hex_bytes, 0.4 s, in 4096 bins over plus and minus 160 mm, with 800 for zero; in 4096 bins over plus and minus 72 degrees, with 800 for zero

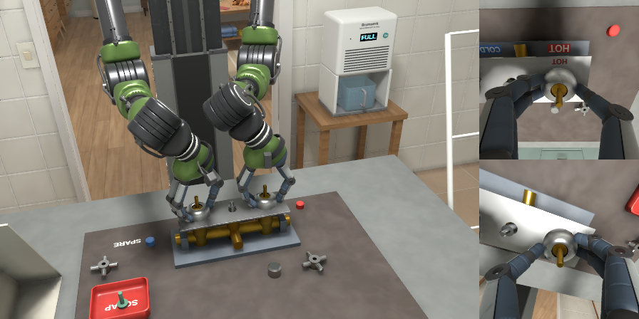R -113 575 763, -1 100 0, -79 -1 -61, 42, tips 0 -30 145, 12 29 146, -12 30 146. L 33 576 794, -1 100 0, 99 1 11, 41, tips 0 31 145, 12 -29 146, -12 -27 146. Base. Camera 693, -2 51 86, 100 4 0

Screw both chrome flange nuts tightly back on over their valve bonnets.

7F57FA8047FC801CFCC898008008008008008008008008007FF804800803803D10CA8800800800800800800800800800800800800
